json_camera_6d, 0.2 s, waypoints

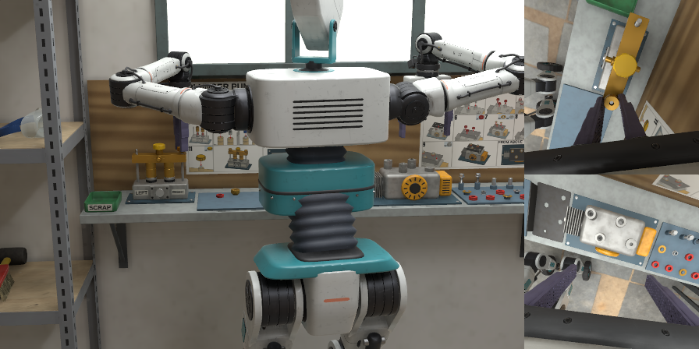R 478 -124 2150, 1 97 25, 98 -5 18, 128. L -247 -86 2245, 1 97 25, -49 -21 84, 27. Base. Camera 631, -1 -97 -25
{"right": {"position": [0.478, -0.124, 2.150], "rotation": [-0.185, -0.240, 0.953, 0.983, -0.052, 0.178], "gripper": 0.128}, "left": {"position": [-0.247, -0.086, 2.245], "rotation": [-0.870, 0.126, -0.476, -0.492, -0.212, 0.844], "gripper": 0.027}, "base": [0.000, 0.000, 0.000]}

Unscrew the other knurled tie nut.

{"right": {"position": [0.478, -0.124, 2.150], "rotation": [-0.185, -0.240, 0.953, 0.983, -0.052, 0.178], "gripper": 0.128}, "left": {"position": [-0.247, -0.086, 2.245], "rotation": [-0.715, 0.176, -0.677, -0.699, -0.172, 0.694], "gripper": 0.042}, "base": [0.000, 0.000, 0.000]}
